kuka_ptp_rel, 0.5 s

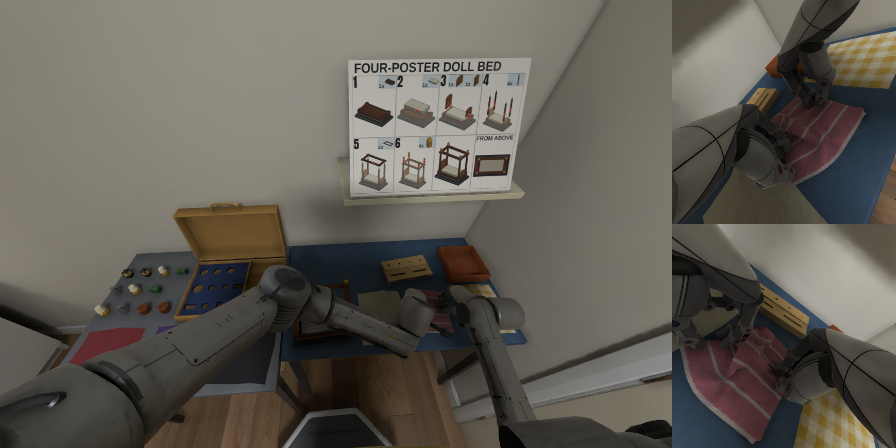R joints -11 16 5 109 23 -62 -6, 456 -409 15, -1 3 -100, 100 6 -1, 0, tips 19 49 131, 25 61 135, 6 57 133, -11 47 60. L joints 59 -10 -107 68 18 -59 98, 447 -289 16, -2 -1 -100, -88 47 1, 17, tips 16 -34 134, 25 -67 135, 7 -67 136, -11 -43 72. Torso joints 863. Base. Head -4 45. Camera 134 -7 785, 70 -5 -71, -7 -100 0

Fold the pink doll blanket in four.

R: PTP_REL {A1 -0.10, A2 0.22, A3 0.10, A4 1.57, A5 -0.06, A6 -1.34, A7 0.63}
R: SET_thumb({thumb_x 0.5, thumb_y 0.9, thumb_z -0.2})
L: PTP_REL {A1 0.08, A2 -0.14, A3 -0.75, A4 -0.29, A5 -0.01, A6 0.41, A7 0.73}
L: GRIP(17.2)
L: SET_middle({middle_x -1.1, middle_y 0.5, middle_z -0.8})
SET_torso({t1 0.9})
